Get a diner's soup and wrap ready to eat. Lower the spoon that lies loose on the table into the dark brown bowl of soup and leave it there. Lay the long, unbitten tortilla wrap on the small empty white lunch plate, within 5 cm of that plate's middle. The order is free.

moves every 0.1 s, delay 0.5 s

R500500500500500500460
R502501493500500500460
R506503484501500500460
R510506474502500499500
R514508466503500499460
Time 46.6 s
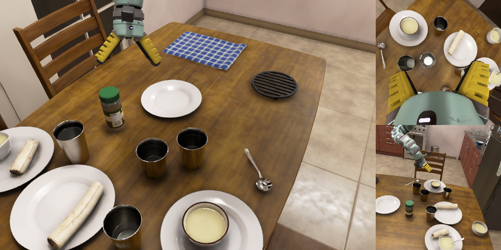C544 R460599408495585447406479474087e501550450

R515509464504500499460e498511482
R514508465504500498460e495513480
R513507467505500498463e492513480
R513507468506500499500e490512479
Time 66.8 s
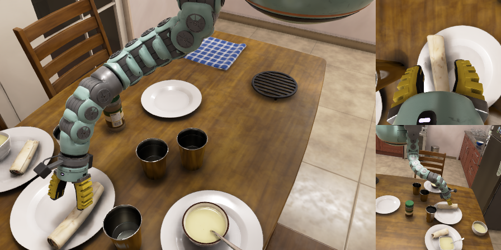C544 R422664359481587454407500537057e457605413

R500511501
R500506500
hold
hold
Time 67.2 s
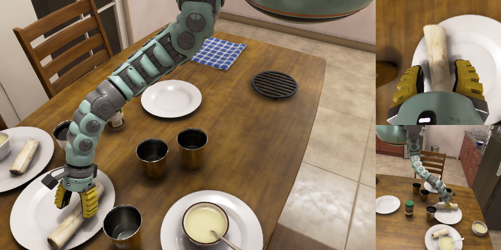C544 R423674359482587454407500537057e459611408

hold
R501500500500500500475
hold
R500500500
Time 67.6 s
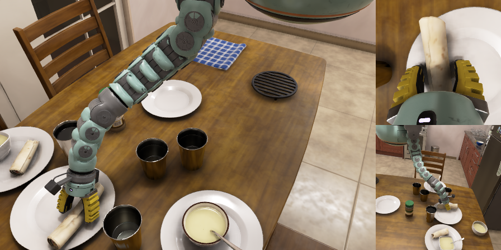C544 R423678358481586453407500537057e460613405

hold
hold
hold
hold
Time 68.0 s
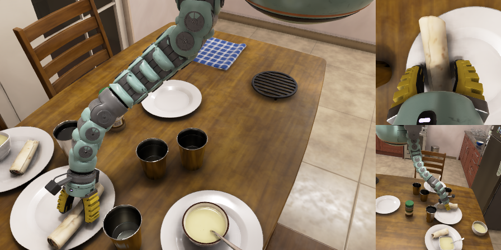C544 R423678359481587454407500537057e461613406

hold
R500498500
R499489500500500500496
R499478500500501500500
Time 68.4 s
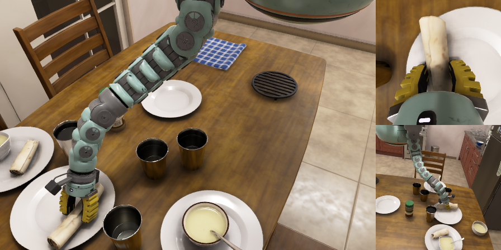C544 R423678358481587454407500537038e461613406

R498467501500503500500
R499461502500504499500
R499457505499504499500e493479522
R498455507499505500500e494478520
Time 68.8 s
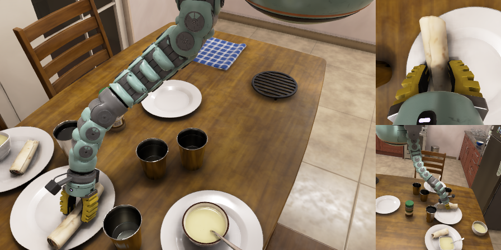C544 R423678359481587454407500537037e460613406

R496455512500507500500e496478520
R496456516500508499500e498482520
R494457523499510499500e500487522
R492460529499510499500e501492523
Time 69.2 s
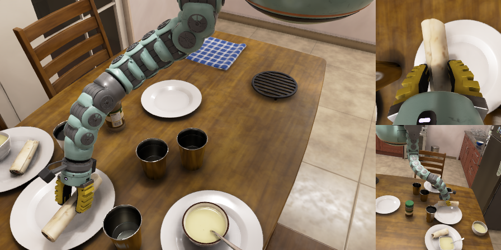C544 R422665359480587455409500541036e457605413

R489464535499510500500e503496524
R488469543500511500500e504495526
R487476548500511500500e507496528
R486484551499511500500e508499528
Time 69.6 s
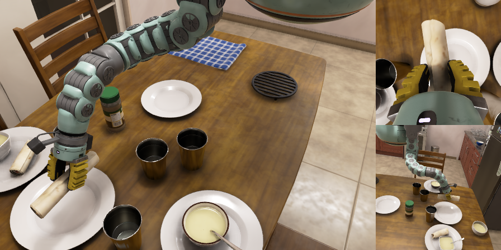C544 R422646364475587457413500549036e456596422

R487490552500510500500e510498528
R487495554500511500500e511497528
R490498554500511500500
R495500554500511500500
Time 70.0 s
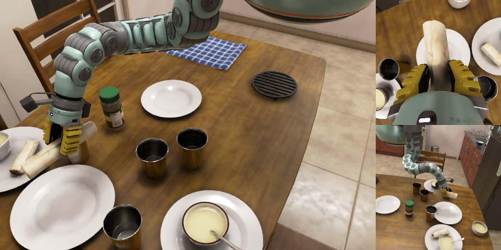C544 R419631379469587461422500562035e458593433

R499499554500511500500e519499525
R504499554500511500500e522504521
R510500552500510500500e525503520
R517500550500510500500e530500520
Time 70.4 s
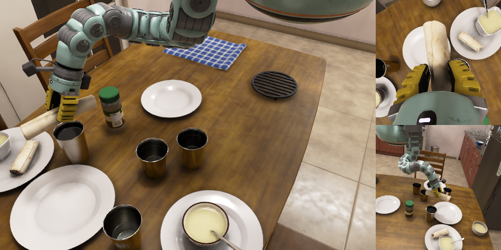C544 R413626402463587467433500574035e462592445

R523500548500511500500
R529500545500511500500
R534500541500510500500
R538500537500510500500e543503505
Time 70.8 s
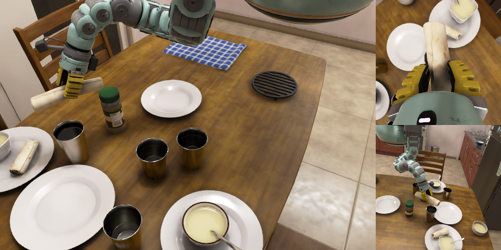C544 R412626425458587473446500584035e470592456

R541501533500511500500e543505499
R544501530500511500500e544506493
R546502528500511499500e543505489
R546505528499511500500
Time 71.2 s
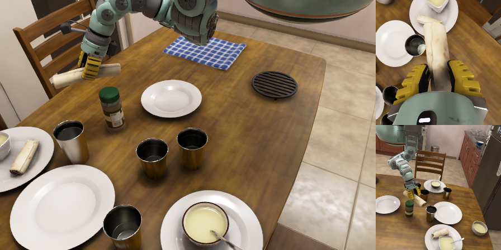C544 R422626447454587480460500592035e485591465

R544509527500510500500
R544515526500510500500e533506481
R542522524500511500500e525513478
R538531521500511500500e519516478
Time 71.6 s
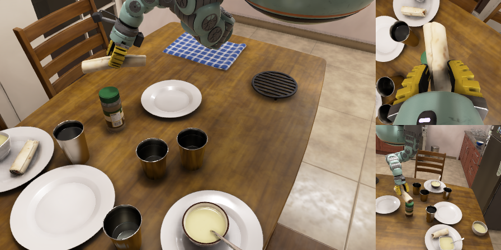C544 R440626462451587488475499597035e505592465

R532537518500510499500e512516482
R525543514500508499500e506518486
R517545510501506499500e502518489
R510543506501505499500e499517492
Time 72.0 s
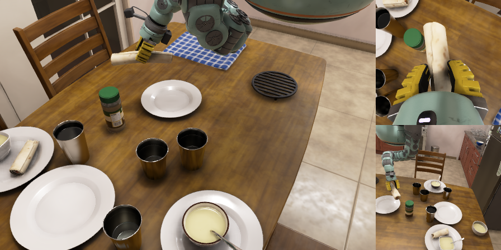C544 R459630474450586495491500600035e521594458

R505537502501504499500e496516494
R502528502501503499500
R500519500
R499509500
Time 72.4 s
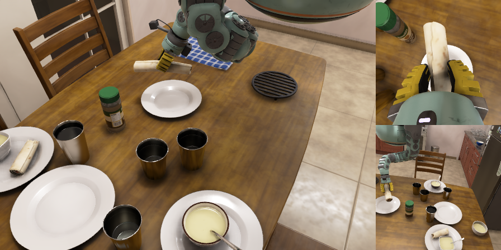C544 R473646482450586502505501600035e527602450

hold
hold
R502507501
R504516502
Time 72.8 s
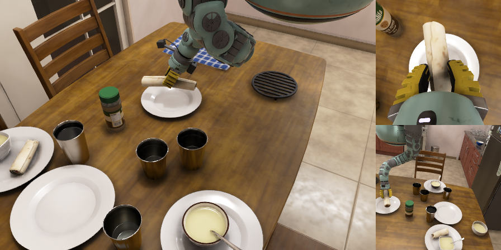C544 R477662483450587505511501599035e526609448

R504520502
R502520501
R501517501
R500514500
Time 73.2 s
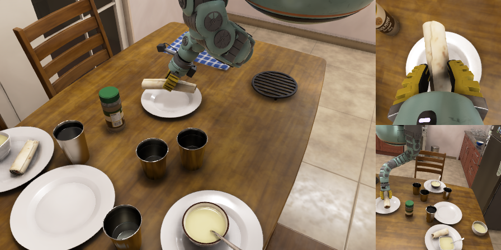C544 R476664483451587506511500599035e526610447

R499511500
R499509500
R500505501501500499500
hold
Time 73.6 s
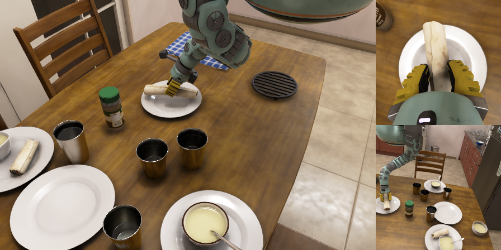C544 R478672484450587505511500599035e524613448

R500500500
hold
R500500500500500500522
hold
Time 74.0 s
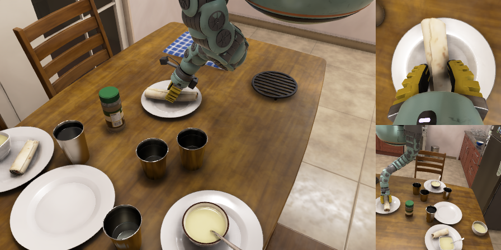C544 R478678484450587505511500599035e522616448

R500499500
hold
R500499500
hold
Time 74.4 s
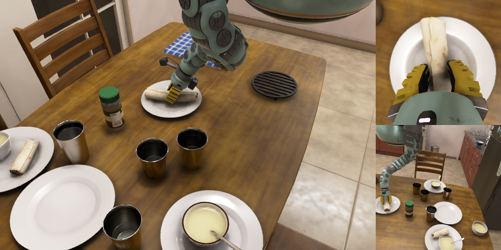C544 R478678484451587506511500599035e522616448

R500498500
R500492500
R500485501e504495499
R500477501e506491499
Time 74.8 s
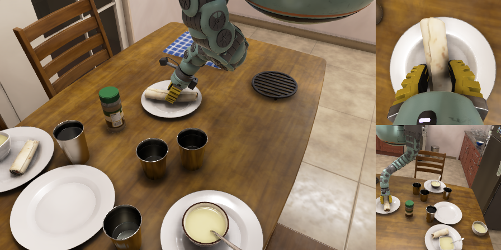C544 R478678484451587506511500599042e522616448

R499471500e508486500
R497465500e507483502
R495461501499500501500
R489465501
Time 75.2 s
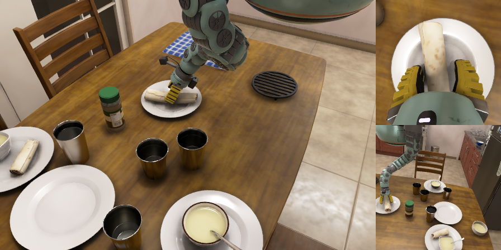C544 R478676484451587506511500599057e523615448

R483473503
R479482504
R481491504
R488497501
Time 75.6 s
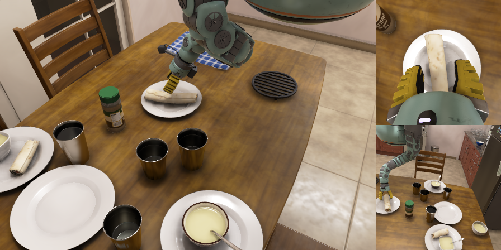C544 R477664484451587507511499599057e526609448

R495499500
hold
hold
hold
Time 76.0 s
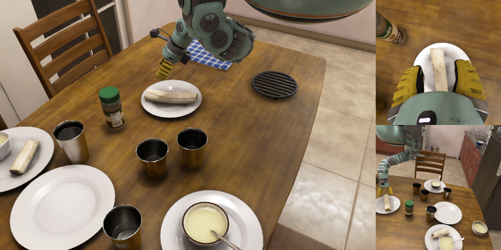C544 R471652485451587506512500599057e525604452

hold
hold
hold
hold
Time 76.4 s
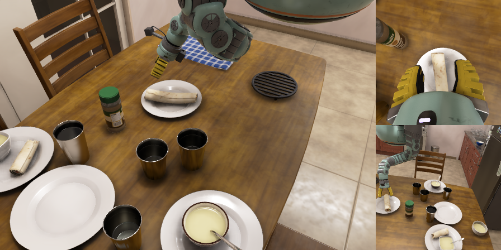C544 R467651486451587506512500599057e523604454

hold
hold
hold
hold
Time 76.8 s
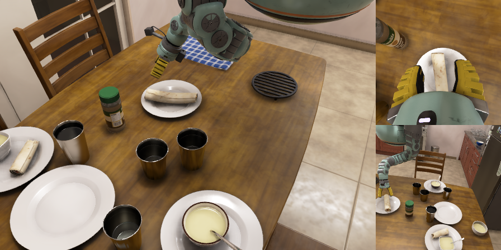C544 R467651486451587506511500599057e523604454

hold
hold
hold
hold
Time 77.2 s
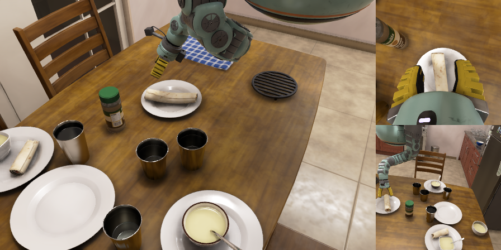C544 R467651486451587506511500599057e523604454

hold
hold
hold
hold
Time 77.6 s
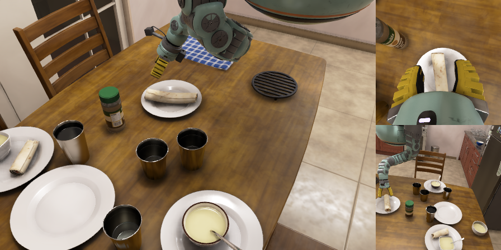C544 R467651486451587506511500599057e523604454

done
